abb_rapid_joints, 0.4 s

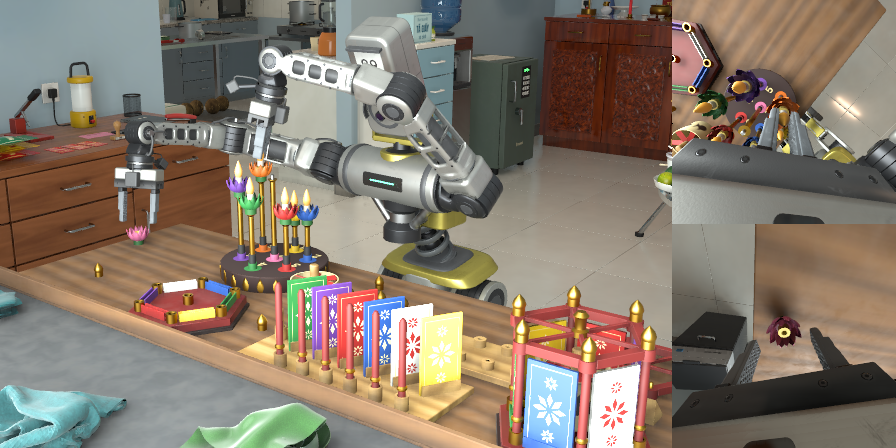R joints 124 77 -114 79 -79 89 -26, 447 -501 66, 18 10 -98, -47 88 0, 70. L joints 141 -10 -99 60 -39 88 9, 353 -151 264, 10 -19 -98, -89 -46 0, 15. Torso joints 224. Base. Camera 1665 1308 680, -70 -66 -29, -68 73 -1
T_ROB_R: MoveAbsJ [123.8,76.8,-114.3,79.3,-79.1,89.2,-26.2], vmax, fine, tool0;
T_ROB_R: g_MoveTo 70.3;
T_ROB_L: MoveAbsJ [141.4,-10.2,-98.7,60.4,-39.2,88.3,9.1], vmax, fine, tool0;
T_ROB_L: g_MoveTo 15.0;
Set_torso [223.5];
Set_base [0.0,0.0,0.0];

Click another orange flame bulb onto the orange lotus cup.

T_ROB_R: MoveAbsJ [123.6,76.5,-114.4,78.8,-78.9,89.1,-26.4], vmax, fine, tool0;
T_ROB_L: MoveAbsJ [141.2,-9.6,-101.0,64.4,-38.5,84.5,9.6], vmax, fine, tool0;
T_ROB_L: g_MoveTo 0.3;
Set_base [0.0,0.1,0.0];
